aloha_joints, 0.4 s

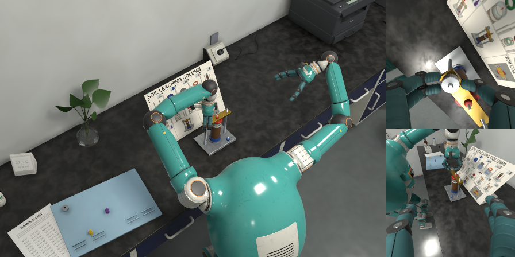R joints 47 85 25 83 137 -108 38, 416 -379 1146, 9 83 -55, 100 -8 4, 126, tips 0 -75 146, 12 74 147, -12 74 147. L joints 133 43 -83 92 -68 89 54, 470 -8 1001, 1 0 -100, 91 -41 1, 32, tips 0 25 130, 12 -24 130, -12 -24 131. Torso joints 397. Base. Camera -676 599 2467, 59 -28 -76, -40 -92 2
[2.328, 0.743, -1.445, 1.611, -1.195, 1.553, 0.939, 0.25, 0.000, 0.025, 0.130, 0.012, -0.024, 0.130, -0.012, -0.024, 0.131, 0.812, 1.480, 0.441, 1.454, 2.387, -1.883, 0.672, 1.00, 0.000, -0.075, 0.146, 0.012, 0.074, 0.147, -0.012, 0.074, 0.147, 0.397, 0.000, 0.000, 0.000]

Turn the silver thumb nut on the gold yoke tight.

[2.405, 0.754, -1.559, 1.615, -1.126, 1.473, 1.763, 0.25, 0.000, 0.025, 0.130, 0.012, -0.023, 0.130, -0.012, -0.023, 0.131, 0.810, 1.478, 0.441, 1.454, 2.385, -1.883, 0.671, 1.00, 0.000, -0.075, 0.146, 0.012, 0.074, 0.147, -0.012, 0.074, 0.147, 0.398, 0.000, 0.000, 0.000]
